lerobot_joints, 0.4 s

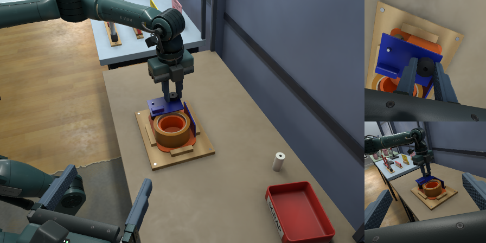R joints -14 43 47 120 -54 74 -48, 357 -328 257, 54 84 -7, 84 -54 1, 110. L joints 88 8 -88 60 -92 91 149, 559 27 90, 0 0 -100, 99 11 0, 25. Torso joints 310. Base. Camera 391 -605 617, 21 69 -69, 95 -32 -3
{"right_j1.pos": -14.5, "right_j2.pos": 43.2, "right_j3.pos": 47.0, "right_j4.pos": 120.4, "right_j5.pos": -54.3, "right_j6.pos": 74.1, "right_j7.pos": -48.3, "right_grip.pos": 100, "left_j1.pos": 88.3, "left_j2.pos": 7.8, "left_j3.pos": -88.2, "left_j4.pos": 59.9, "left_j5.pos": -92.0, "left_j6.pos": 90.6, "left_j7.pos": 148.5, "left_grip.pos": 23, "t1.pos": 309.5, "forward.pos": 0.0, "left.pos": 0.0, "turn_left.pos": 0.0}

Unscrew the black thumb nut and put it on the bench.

{"right_j1.pos": -14.5, "right_j2.pos": 43.1, "right_j3.pos": 47.0, "right_j4.pos": 120.4, "right_j5.pos": -54.3, "right_j6.pos": 74.1, "right_j7.pos": -48.4, "right_grip.pos": 100, "left_j1.pos": 88.3, "left_j2.pos": 8.3, "left_j3.pos": -87.9, "left_j4.pos": 60.5, "left_j5.pos": -92.2, "left_j6.pos": 90.2, "left_j7.pos": 161.3, "left_grip.pos": 35, "t1.pos": 309.6, "forward.pos": -0.2, "left.pos": 0.1, "turn_left.pos": 0.0}
